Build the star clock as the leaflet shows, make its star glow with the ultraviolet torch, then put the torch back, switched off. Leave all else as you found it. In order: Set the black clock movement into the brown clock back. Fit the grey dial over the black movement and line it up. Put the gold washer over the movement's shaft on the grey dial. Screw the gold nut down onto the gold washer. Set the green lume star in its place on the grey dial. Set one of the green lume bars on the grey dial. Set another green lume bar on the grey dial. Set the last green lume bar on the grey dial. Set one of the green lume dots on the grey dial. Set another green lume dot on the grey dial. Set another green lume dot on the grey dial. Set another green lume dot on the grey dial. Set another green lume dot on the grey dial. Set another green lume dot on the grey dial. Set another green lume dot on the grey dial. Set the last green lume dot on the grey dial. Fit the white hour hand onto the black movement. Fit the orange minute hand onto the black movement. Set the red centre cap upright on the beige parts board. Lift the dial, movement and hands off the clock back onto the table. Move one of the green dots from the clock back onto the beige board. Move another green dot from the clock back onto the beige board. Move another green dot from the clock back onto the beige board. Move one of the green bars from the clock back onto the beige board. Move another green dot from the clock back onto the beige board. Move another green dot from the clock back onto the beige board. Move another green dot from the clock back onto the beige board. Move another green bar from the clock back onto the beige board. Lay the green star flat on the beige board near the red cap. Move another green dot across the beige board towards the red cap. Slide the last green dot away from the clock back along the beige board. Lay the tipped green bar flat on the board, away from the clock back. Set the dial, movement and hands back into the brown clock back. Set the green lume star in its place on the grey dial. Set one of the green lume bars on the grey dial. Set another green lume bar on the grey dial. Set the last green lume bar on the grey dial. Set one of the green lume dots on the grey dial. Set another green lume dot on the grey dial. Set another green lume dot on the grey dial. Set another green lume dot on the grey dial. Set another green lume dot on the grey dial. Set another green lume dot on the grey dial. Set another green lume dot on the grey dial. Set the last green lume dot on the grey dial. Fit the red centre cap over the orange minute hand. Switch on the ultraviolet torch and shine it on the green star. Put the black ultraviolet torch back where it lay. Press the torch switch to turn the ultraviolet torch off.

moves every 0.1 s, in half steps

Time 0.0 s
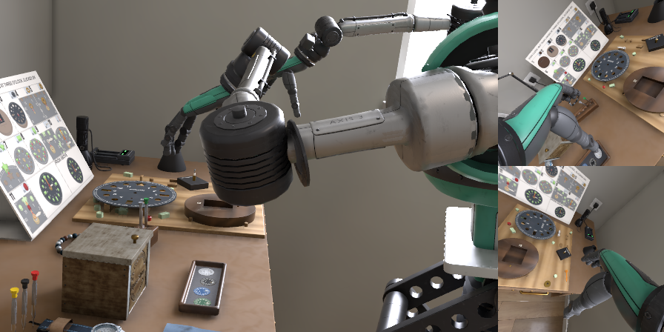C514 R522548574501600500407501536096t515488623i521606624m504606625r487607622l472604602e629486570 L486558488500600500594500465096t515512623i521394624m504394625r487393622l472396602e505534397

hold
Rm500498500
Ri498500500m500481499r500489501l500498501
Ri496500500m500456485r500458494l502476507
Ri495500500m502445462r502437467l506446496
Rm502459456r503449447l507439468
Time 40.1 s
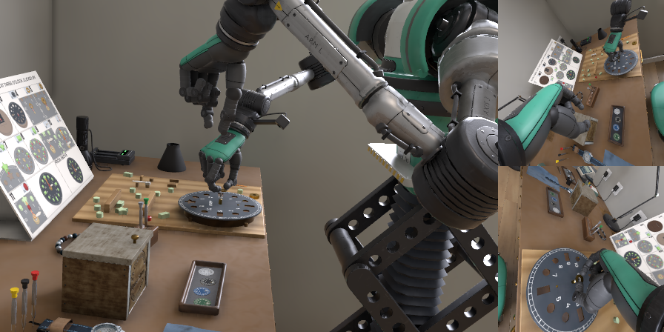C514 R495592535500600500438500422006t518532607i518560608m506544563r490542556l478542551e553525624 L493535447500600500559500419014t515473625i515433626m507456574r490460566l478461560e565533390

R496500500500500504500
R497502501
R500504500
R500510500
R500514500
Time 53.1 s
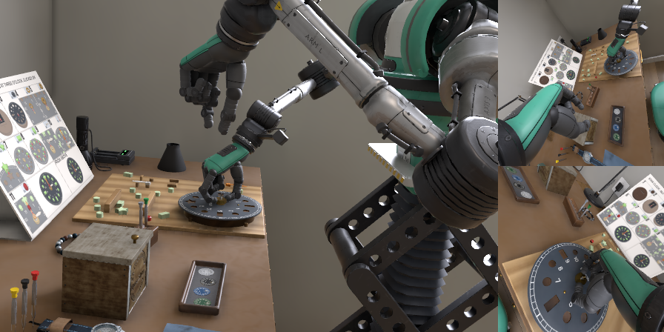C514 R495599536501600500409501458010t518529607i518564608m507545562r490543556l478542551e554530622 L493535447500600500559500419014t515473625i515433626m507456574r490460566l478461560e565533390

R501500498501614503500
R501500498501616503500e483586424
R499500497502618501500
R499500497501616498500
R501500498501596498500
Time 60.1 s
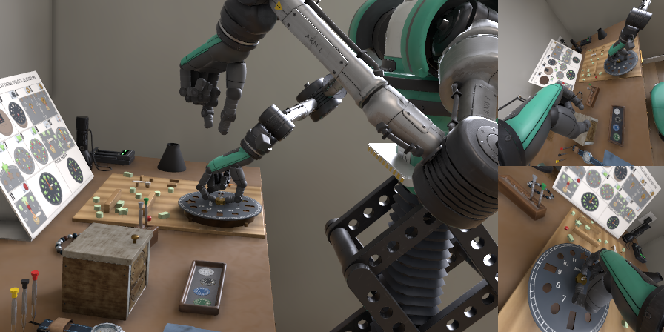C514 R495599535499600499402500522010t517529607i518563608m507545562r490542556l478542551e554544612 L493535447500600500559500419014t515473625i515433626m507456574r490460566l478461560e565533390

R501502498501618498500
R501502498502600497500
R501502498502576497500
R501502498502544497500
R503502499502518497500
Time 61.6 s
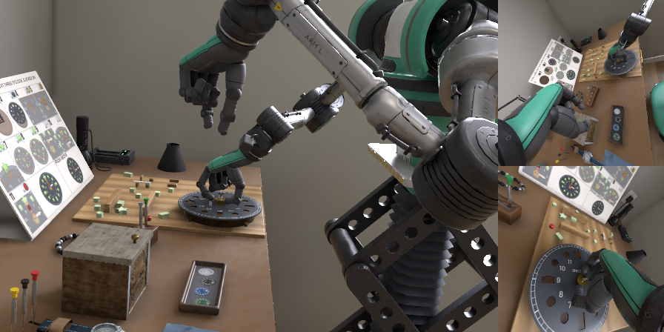C514 R495598535500600500405500531017t517525607i517568609m507545562r490542556l478542551e551550604 L493535447500600500559500419014t515473625i515433626m507456574r490460566l478461560e565533390

R502500501500384500500m500499503l500499502
R500500500500382500500i499501499m500499507r500500504l500499503
R500498500497382501500i499500499m500499507r500499502
R499498502497390501500m500499507r500499506l501499505
R497496501497400501500m500500505e480434525
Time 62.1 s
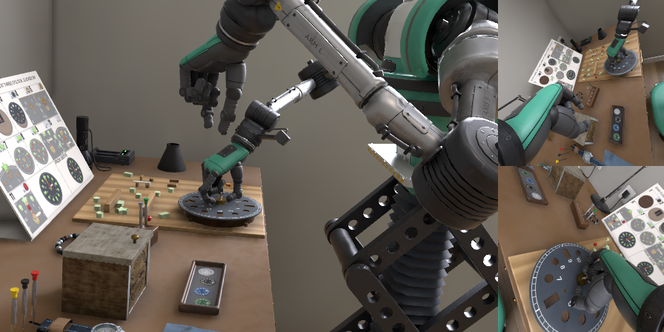C514 R496599535500600501424501435017t517524607i517569608m507543572r490540562l478540556e554530622 L493535447500600500559500419014t515473625i515433626m507456574r490460566l478461560e565533390

R497498501497408501500l501499504e459434510
R496498500497416501500r500500502e451438500
R494498501498422499500r500500502
R497498501500422500500l500500501
R500498500498414499500
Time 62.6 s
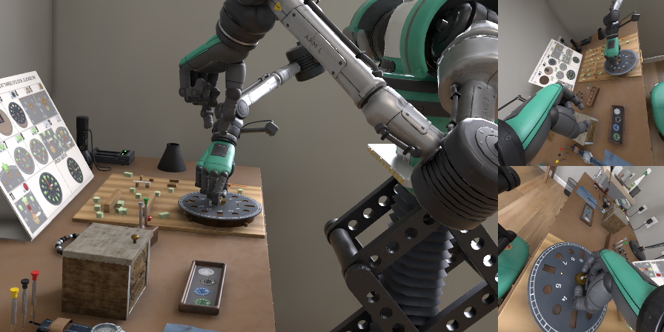C514 R495599535499600501488501401017t517524607i517569608m507544574r490540566l479539559e544519621 L493535447500600500559500419014t515473625i515433626m507456574r490460566l478461560e565533390

R499498497498406499500m500500501
R498498496498396499500e442516445
R500498496501388498500
R502498497503384499500
R503500499503382499500e434504417
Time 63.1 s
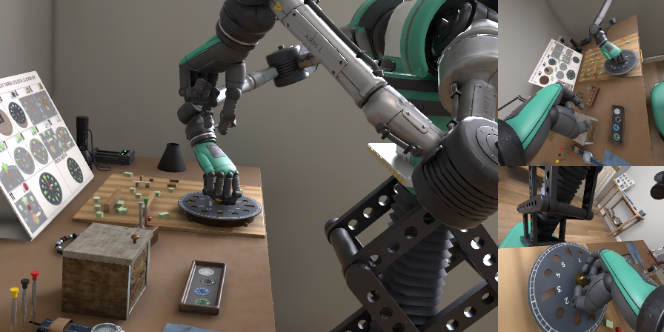C514 R495598535499600499575500434017t517524607i517569608m507544574r490540566l479539560e530523607 L492536447500600500559500419014t515473625i515433626m507456574r490460566l478461560e565533390

R502498501503382499500
R501498498503382499500e444488416
R503500499503382499500e452482421
R502500501503384502500
R501498503503402502500
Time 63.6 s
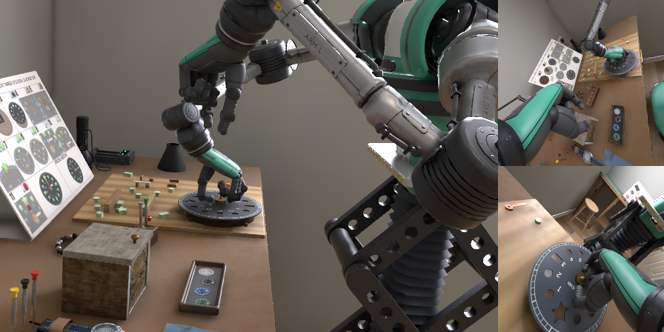C514 R496598535500600499595500531017t517524607i517569608m507544575r490540566l479539560e517521588 L492535447500600500559500419014t515473625i515433626m507456574r490460566l478461560e565533390

R501498503504426500500e483486463
R499498502503456499500
hold
hold
R500500500502500501500
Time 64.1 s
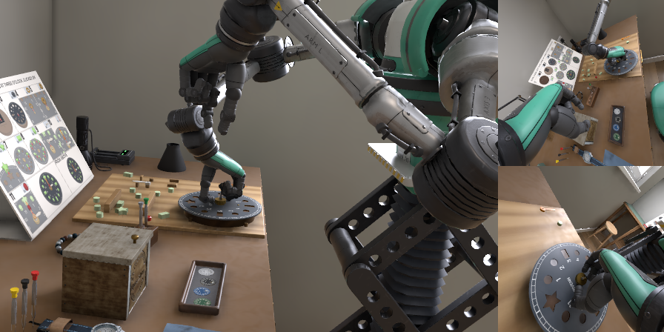C514 R495598535501600500584500555017t517524607i517569608m507544574r490540566l479539560e515519583 L492536447500600500559500419014t515473625i515433626m507456574r490460566l478461560e565533390

Rt500502500i500498500
R500502500t501505500i501495500
R500504500
Ri501495500
R500502500500502500500t500501500i499500500
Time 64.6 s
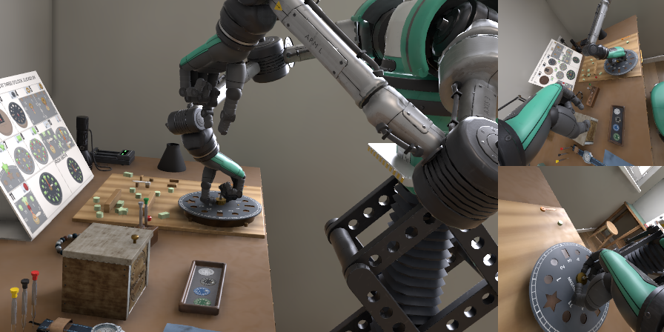C514 R495599535500600500584500555011t518528607i518565608m507544574r490540566l479539560e515519582 L493535447500600500559500419014t515473625i515433626m507456574r490460566l478461560e565533390

R500500500500520500500t500500499i500497499m500500499r500500499
R500500500500542500500t500504497i501494497m500500497r500500497l501500497
R498500499500572500500t501507496i502491495
R498500499498600499500t500504498i501494497m500500497r500500497e522510549
R497498501497614501500i501494498m500500497r500500497l501500497
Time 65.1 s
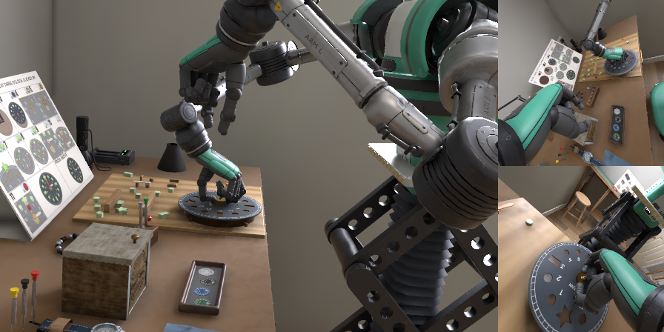C514 R495599535500600500600500499010t518529606i518564607m507544571r490540563l479539557e518521588 L493536447500600500559500419014t515473625i515433626m507456574r490460566l478461560e565533390

R497498501499616502500t500505499i501493499m500500497
R497498501500616500500t500506498i501492498m500500497r500500497e549506580
R497498501498618499500t500507498i501491497m500500497r500500497l500500498
R497498501497618501500t501508497i501491496m500500497l500500498e563490584
R497498501497616501500m500500497r500501497
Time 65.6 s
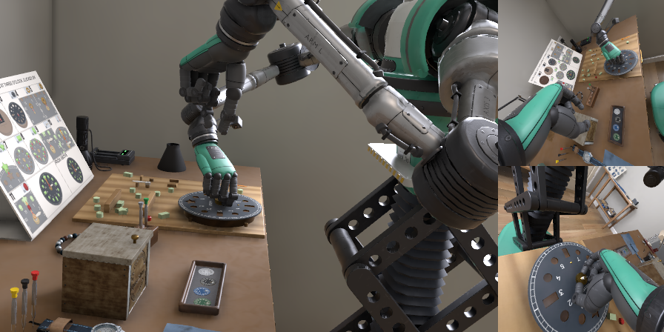C514 R495599535500600501549501413009t517530606i518563608m507544566r490540559l479539553e530522609 L493535447500600500559500419014t515473625i515433626m507456574r490460566l478461560e565533390

R497498501497608501500m500500497l500501499
R499498502497598501500l500501499
R499498502499590502500
R500498500500584500500m500501499r499501499l500501499
R501498498498580499500e540510522
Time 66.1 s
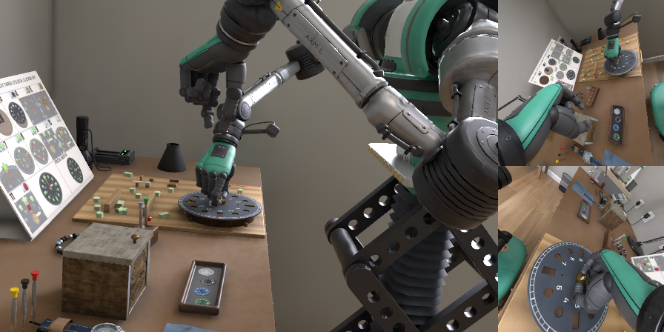C514 R495599535500600501468501405009t518530606i518563608m507544563r490542557l478541551e543518621 L493535447500600500559500419014t515473625i515433626m507456574r490460566l478461560e565533390

R503498499498580499500e550540514
R503498499498584499500r500502499l500501499e553560505
R500498500500588500500
R500498500500598500500
R500498500502608501500
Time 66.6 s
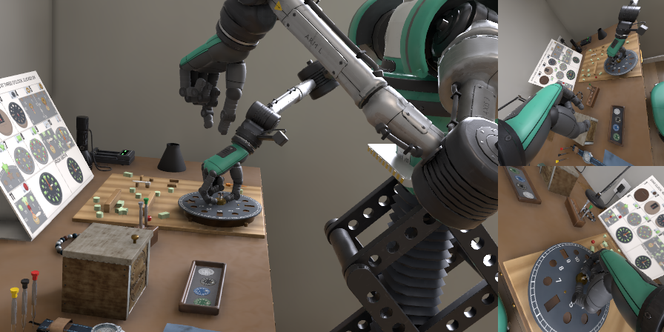C514 R495599535501600500410501457009t517530606i518563608m507545563r490543556l478542550e554531622 L493535447500600500559500419014t515473625i515433626m507456574r490460566l478461560e565533390

R501498498502616501500
R501498498502620501500
R501498498502620501500
R501500498503618499500e477580392
R501500498502604497500
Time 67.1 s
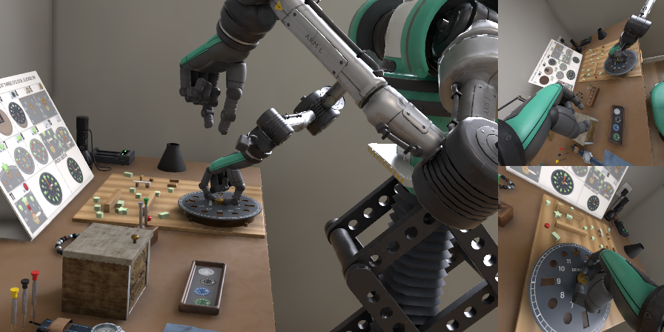C514 R495599535499600499417500556009t517530606i518563608m507545563r490543556l478542550e552552602 L493535447500600500559500419014t515473625i515433626m507456574r490460566l478461560e565533390

R501498498502580497500
R501498498502550497500
R501498498504522498500
hold
R501500498501502498500
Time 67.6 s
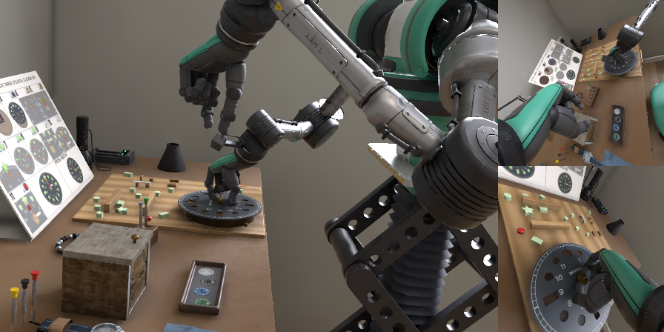C514 R495599535499600500438499578009t517530606i518563608m507545563r490543556l478542550e550558590 L493535447500600500559500419014t515473625i515433626m507456574r490460566l478461560e565533390

hold
Rt502507497i502491495
R501498498t501503499i501496498
Rt500499500i500500501
R500496500501484498500i500501500
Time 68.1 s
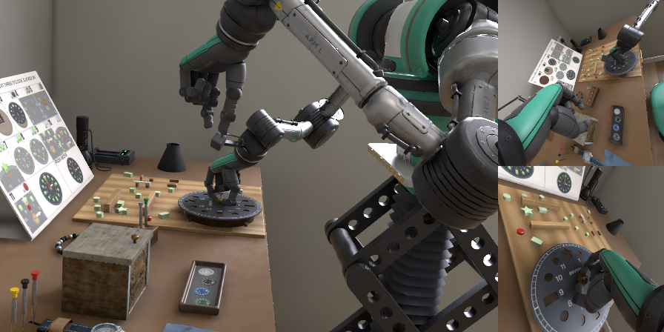C514 R495599535499600500438500578011t517529607i518565609m507545563r490543556l478542550e550558590 L493535447500600500559500419014t515473625i515433626m507456574r490460566l478461560e565533390

R500496500501462498500t500498500i500501500e497478538
R500498500501432498500t500498500i500502499
R499498502501404498500t499496500i499503499
R501500503500388500500i499504499
R502500501500384500500t499497500e519416599
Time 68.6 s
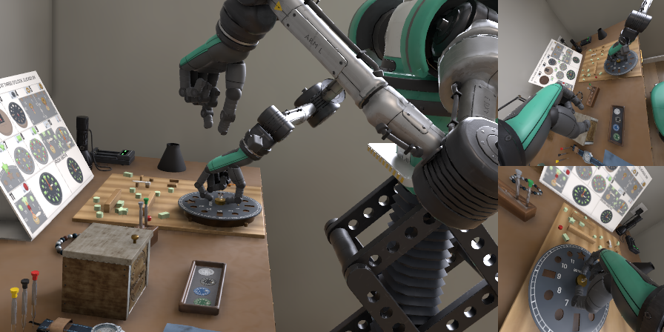C514 R495598535500600500401500515017t516525607i517569608m507545563r490544556l478542550e552547608 L493535447500600500559500419014t515473625i515433626m507456574r490460566l478461560e565533390

R502500501500382500500t500499499m500499502r500499502l500499501
R502500501500382500500m500499506r500498504l500499503
R500498500498388499500t501501500m500498507r500498507l501498506
R500498500498398499500m500499507r500499504l500499504
R497498501497406501500m500500505l500500502e466436514
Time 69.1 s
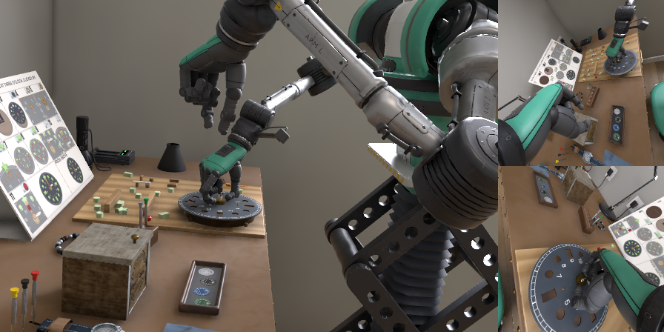C514 R495599535500600501433501426016t517524607i517569608m507543571r490541562l478540556e553528622 L493535447500600500559500419014t515473625i515433626m507456574r490460566l478461560e565533390

R497498501497414501500m500501504r500500502l500500502e450434502
R495498504498422499500
R497500501498422499500
R499500497498414499500r500500502l501500502
R499498497500406500500
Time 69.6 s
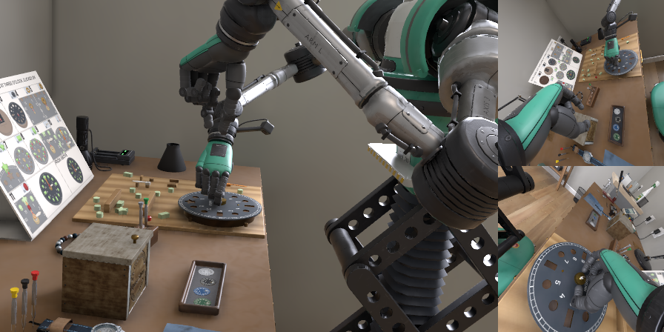C514 R495599535499600500501500400017t517525607i517569608m507544574r490541564l478540558e542520620 L493535447500600500559500419014t515473625i515433626m507456574r490460566l478461560e565533390

R499498497501398498500e443512451
R502498497501390498500r500499501l500499501
R502498497501384498500
R502498497501382498500r500499501e432506416
R501498498501382498500
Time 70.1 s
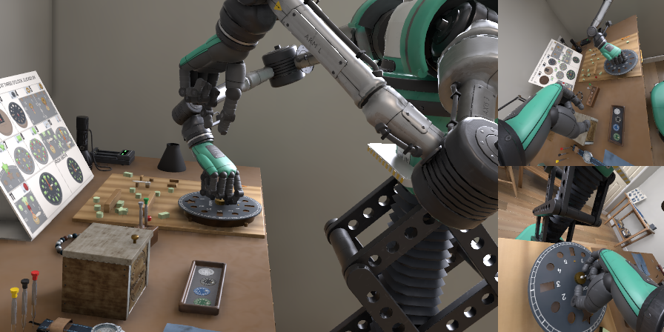C514 R495598535499600499585500447017t517525607i517569608m507544574r490540566l478539560e527523604 L492535447500600500559500419014t515473625i515433626m507456574r490460566l478461560e565533390

R503498499503382499500e442492415
R504500500503382499500e449484419
R502498501504382500500
R502498501504396500500
R503500499503418499500e482486461
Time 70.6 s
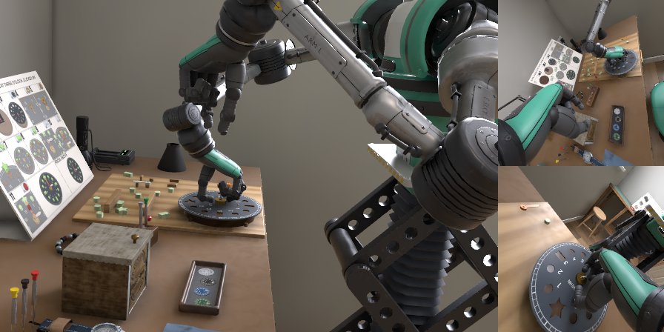C514 R495598535500600499591500541017t517525607i517569608m507544574r490540566l478539560e516521586 L492536447500600500559500419014t515473625i515433626m507456574r490460566l478461560e565533390

R502500501503450499500
R500498500503478499500
hold
hold
hold
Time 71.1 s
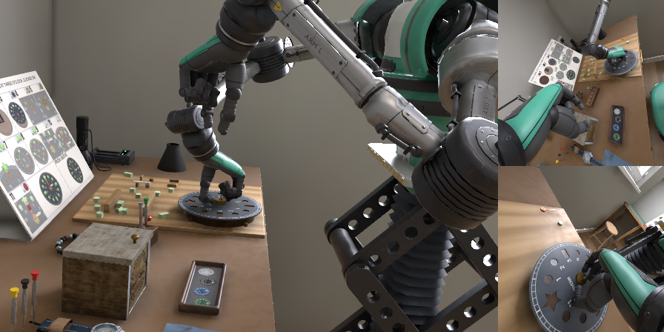C514 R495598535501600500584499555017t517525607i517569608m507544574r490540566l478539560e515519582 L492536447500600500559500419014t515473625i515433626m507456574r490460566l478461560e565533390

R502502501t501505500i501495500
R501504503
Ri501495500
R500500500499504502500t500501500i500501500
R500500500500524500500t500499499i500498499r500500499
